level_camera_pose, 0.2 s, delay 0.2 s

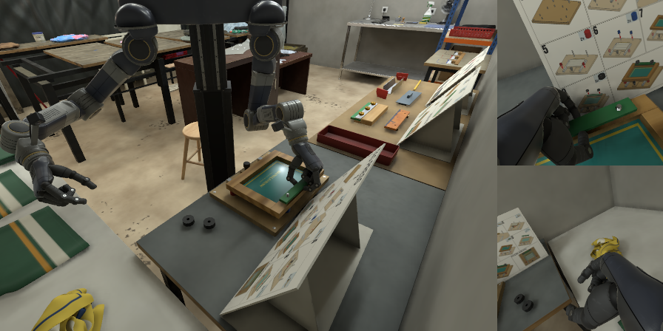R -413 421 486, 82 57 7, 8 0 -100, 25, tips 15 19 124, 15 74 125, 7 44 74, -10 40 66, -22 39 60. L 148 505 593, -25 92 -29, -78 -1 63, 12, tips 18 -28 107, 18 -64 108, 6 -45 63, -10 -43 56, -22 -41 51. Base. Camera 561, -1 58 82, 100 1 0
R397605371582557507508500400025t500500500i500500500m500500500r500500500l500500500 L537626398475592471422499563012t500500500i500500500m500500500r500500500l500500500 B500500500

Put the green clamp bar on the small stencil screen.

L537627398475592471422498563032t498515500i498485499m500501506r500501504l501503504
